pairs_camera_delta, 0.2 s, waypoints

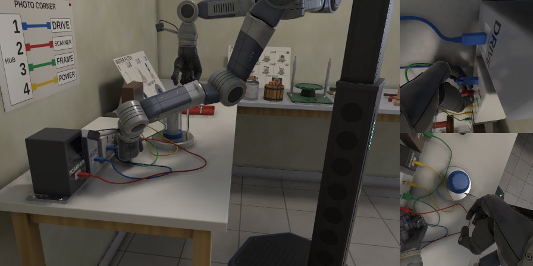R -72 -142 1028, -28 91 -30, 30 38 87, 6, tips 17 31 107, 18 62 107, 6 44 74, -10 40 66, -22 39 60. L -265 33 1033, -47 -18 86, -16 -94 -29, 12, tips 15 -33 124, 24 -58 125, 6 -62 125, -10 -41 62, -22 -40 56. Base. Camera 433, 2 -94 -33

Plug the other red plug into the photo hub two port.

R: position x=+0 y=-1 z=+0 grip=+1 thumb thumb_x=+0 thumb_y=+0 thumb_z=+2 index index_x=+0 index_y=+0 index_z=+0 middle middle_x=+0 middle_y=+0 middle_z=+0 ring ring_x=+0 ring_y=+0 ring_z=+0 little little_x=+0 little_y=+0 little_z=-1 | L: position x=+5 y=+0 z=+1 rotation rx=+0.3 ry=-0.6 rz=+3.2 grip=+6 thumb thumb_x=+1 thumb_y=+3 thumb_z=+0 index index_x=-1 index_y=-9 index_z=+0 middle middle_x=+0 middle_y=+0 middle_z=+0 ring ring_x=+0 ring_y=+0 ring_z=+2 little little_x=+0 little_y=+0 little_z=+2 | base forward=+0 left=+0 turn_left=+0.1
